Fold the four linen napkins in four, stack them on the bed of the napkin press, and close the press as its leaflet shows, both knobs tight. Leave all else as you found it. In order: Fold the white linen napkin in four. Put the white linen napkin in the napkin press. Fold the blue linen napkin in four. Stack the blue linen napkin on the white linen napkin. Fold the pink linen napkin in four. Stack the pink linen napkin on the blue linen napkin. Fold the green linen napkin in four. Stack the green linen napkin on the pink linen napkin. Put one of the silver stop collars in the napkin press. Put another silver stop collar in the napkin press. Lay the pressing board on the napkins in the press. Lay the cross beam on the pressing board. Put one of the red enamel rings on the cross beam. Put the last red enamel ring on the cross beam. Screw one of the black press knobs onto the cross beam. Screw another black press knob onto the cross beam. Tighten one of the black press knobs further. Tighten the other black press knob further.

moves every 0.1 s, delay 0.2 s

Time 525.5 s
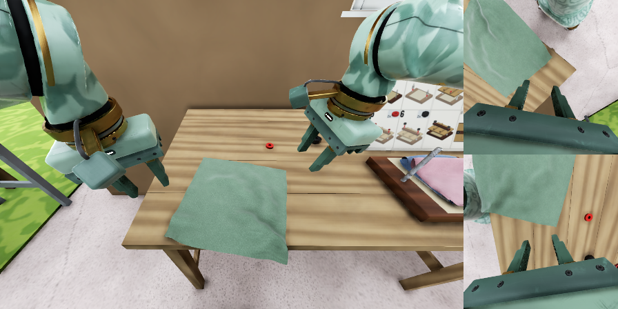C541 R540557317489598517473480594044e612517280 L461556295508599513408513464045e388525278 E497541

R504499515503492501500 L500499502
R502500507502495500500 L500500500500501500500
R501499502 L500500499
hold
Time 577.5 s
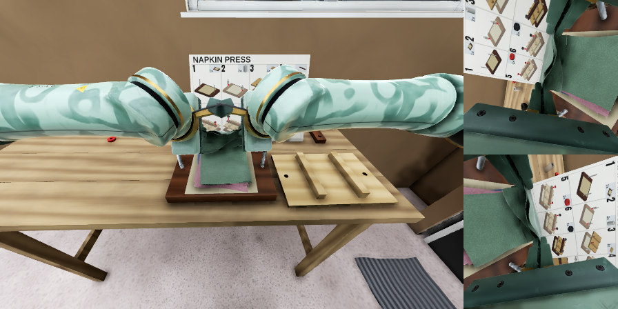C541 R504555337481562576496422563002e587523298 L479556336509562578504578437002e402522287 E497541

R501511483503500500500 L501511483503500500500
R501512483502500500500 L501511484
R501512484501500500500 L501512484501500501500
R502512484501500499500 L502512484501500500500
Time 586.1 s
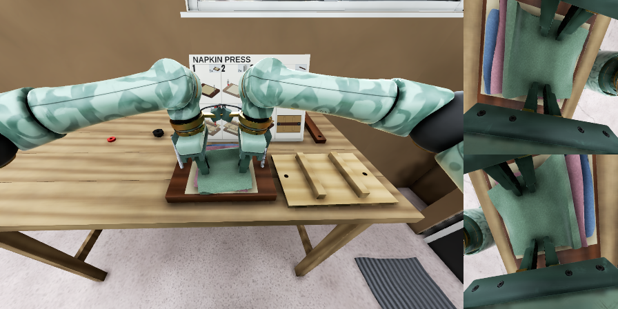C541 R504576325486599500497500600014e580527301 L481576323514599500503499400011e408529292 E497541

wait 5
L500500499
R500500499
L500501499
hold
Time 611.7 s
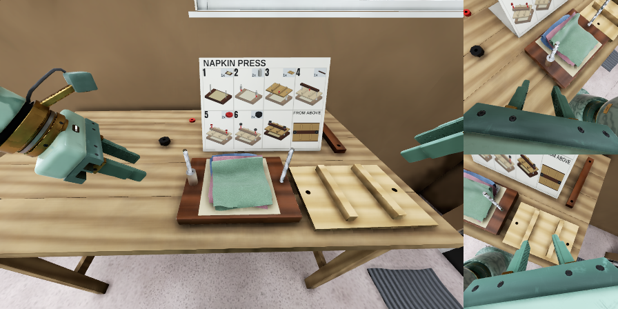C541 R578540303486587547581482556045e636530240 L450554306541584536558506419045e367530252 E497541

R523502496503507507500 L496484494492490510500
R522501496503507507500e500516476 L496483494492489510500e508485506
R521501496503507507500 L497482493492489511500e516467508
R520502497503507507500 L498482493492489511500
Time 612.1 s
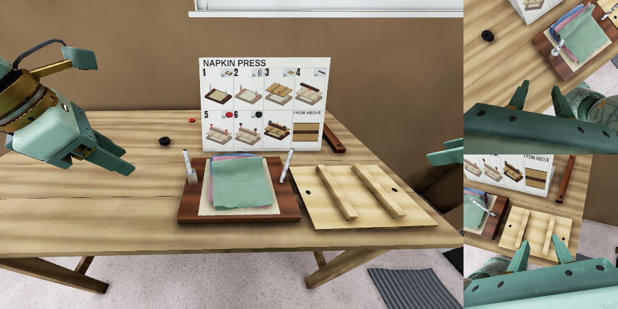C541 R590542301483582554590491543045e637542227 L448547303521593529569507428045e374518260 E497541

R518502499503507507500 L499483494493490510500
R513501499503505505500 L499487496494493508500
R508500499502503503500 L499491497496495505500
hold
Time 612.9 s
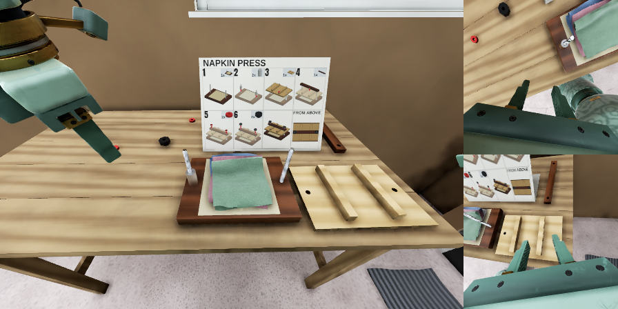C541 R600543300480577561595500532045e636549219 L447538299499598517580511441045e383502262 E497541

B499497504
B497493509
L501499499 B495488513
B494484517
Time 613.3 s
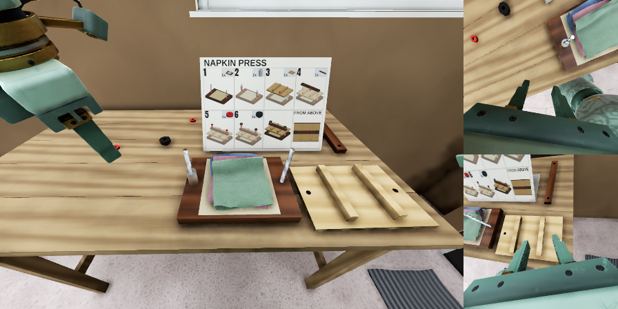C541 R600542300480577561595500532045e636549218 L447538300499598517580511441045e383502261 E497541

B492480522
B490476528
B489473532
B488470535
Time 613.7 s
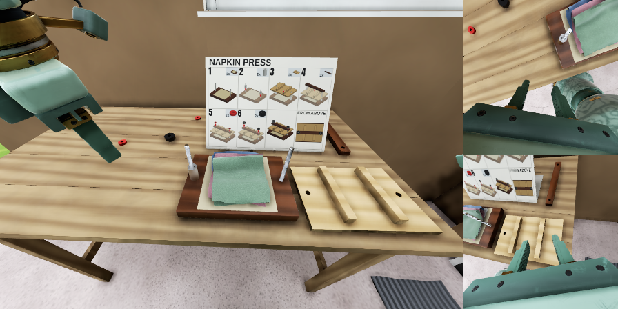C541 R600543300480577561595500532045e636549219 L447538299499598518580511441045e383502262 E497541

B488467538
B487463542
B485460545
B484457548
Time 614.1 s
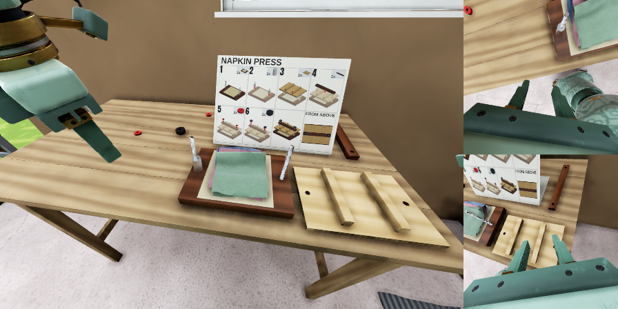C541 R600542300480577561595500532045e635549217 L447538299499598518580511441045e382502264 E497541

B483455552
B483453554
B483451555
B482451556
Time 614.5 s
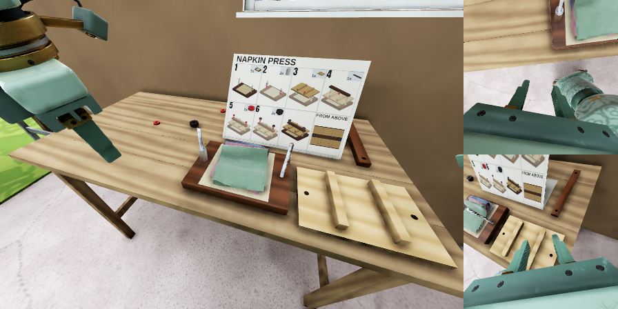C541 R600543300480577561595500532045e634549217 L447538299499598518580511441045e382502265 E497541

B482450557
B482449558
B482449558
B481449558
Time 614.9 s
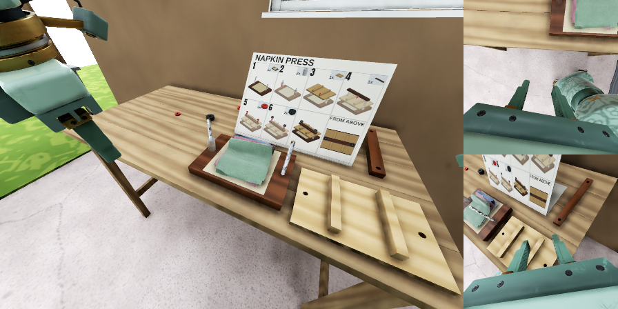C541 R600542300480577561595500532045e636549219 L447538300499598518580511441045e383502262 E497541

B482450557
B482451556
B482452555
B483454553
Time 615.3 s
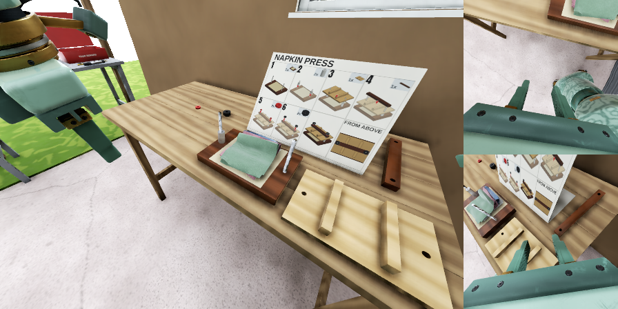C541 R600543300480577561595500532045e636549219 L447538299499598518580511441045e383502262 E497541

B484455551
R500500500 B485457548
B485461544
B486464541
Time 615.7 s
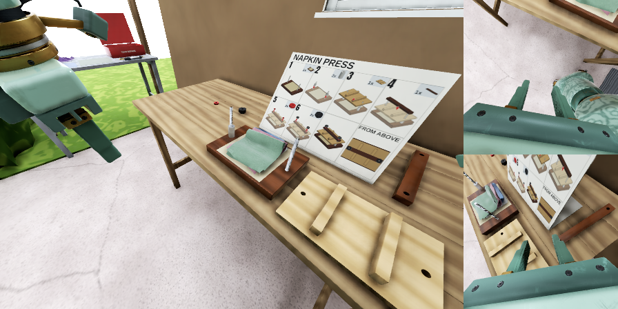C541 R600543300480577561595500532045e634549217 L447538300499598518580511441045e382502265 E497541

B487467539
B489470535
B490473531
B491477526
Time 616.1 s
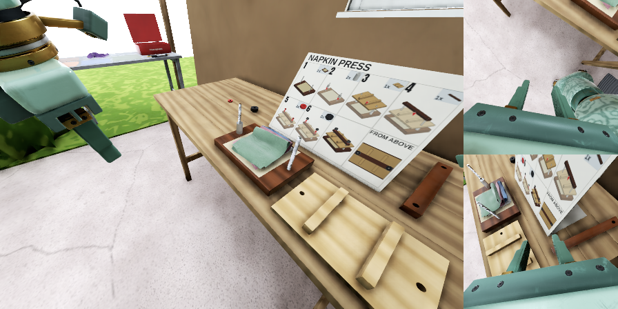C541 R600543300480577561595500532045e636549219 L447538300499598518580511441045e383502262 E497541

B492481522
B494485517
B496489513
B497494507
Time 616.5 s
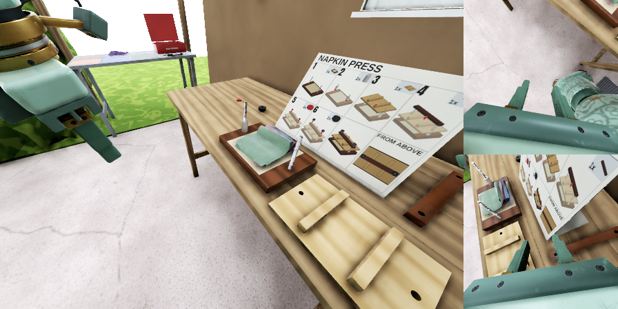C541 R600543300480577561595500532045e635549218 L447538299499598518580511441045e382502263 E497541

hold
hold
hold
hold
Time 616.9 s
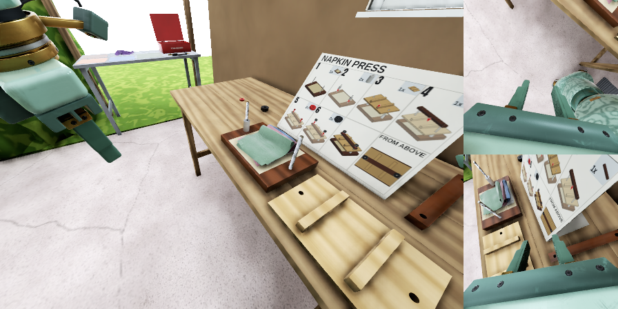C541 R600543300480577561595500532045e636549219 L447538300499598518580511441045e383502262 E497541

hold
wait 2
E491498
E468494
E436488
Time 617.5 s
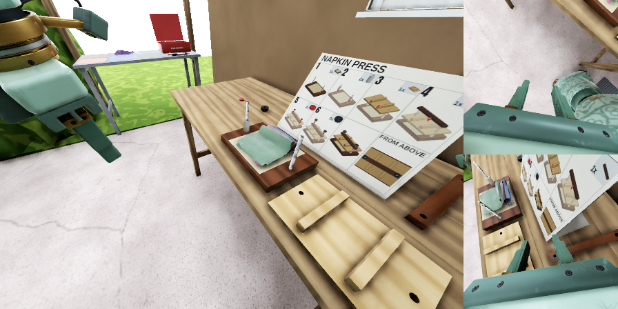C541 R599543301480577561595500532045e636549219 L447538299499598518580511441045e383502261 E497541

E410484
E400482
E411484
E439489
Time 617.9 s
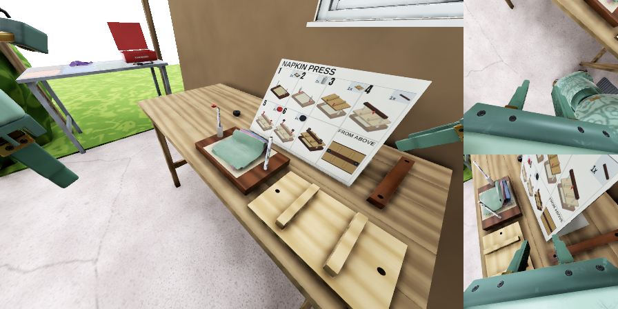C538 R576544325463577553582500557045e634550257 L430539282494598517593511466045e379503228 E481538

hold
hold
hold
hold
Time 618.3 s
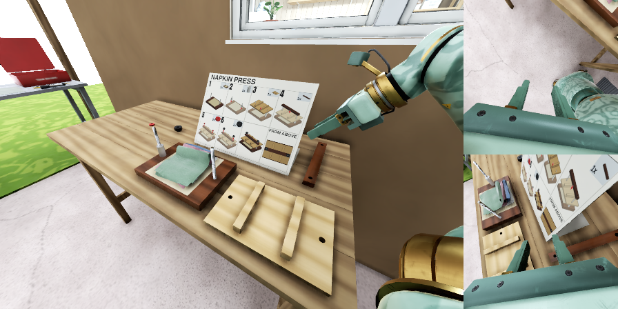C535 R548545342451577542565500576045e622551290 L418540262490598515599511491045e383504196 E466536

hold
hold
R507503503501500501500
R515508507502500503500e506509482
R523512511503499504500e507517476
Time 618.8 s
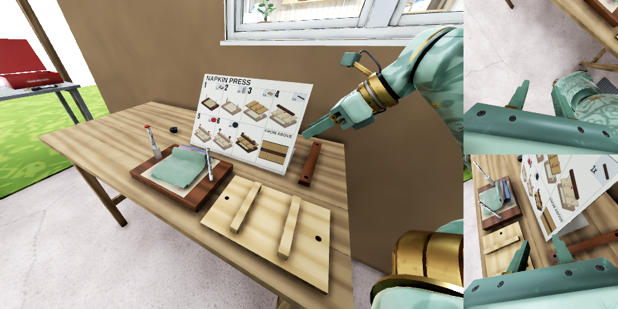C535 R549545343450576542564500577045e622552290 L418540261490598514599511492045e383504195 E466536

R529514515504499504500
R529514519504499505500
R525513521505499505500e501514484
R522511523505499505500e501507489
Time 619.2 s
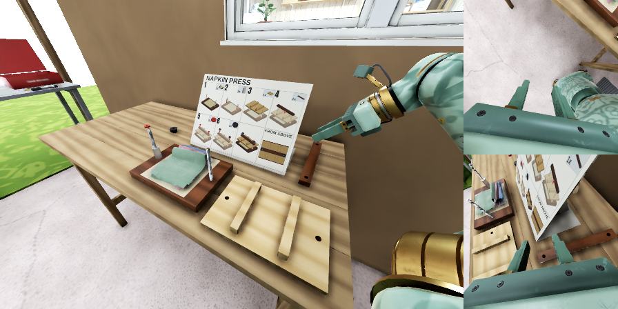C535 R560551349444570544563500578045e624560281 L418540261490598514599511492045e383504195 E466536

R519510526504500505500e501502494
R516508530503500504500
R514506533502499502500
R512504536502499502500
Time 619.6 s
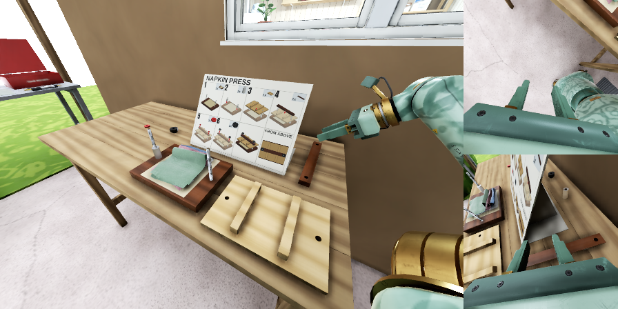C535 R569556361439563547562501579045e624562279 L418540261490598515599511492045e383504195 E466536

R511503538502500502500e498485517
R510503538502500501500e496485520
R509503537502500501500
R506503535502499502500
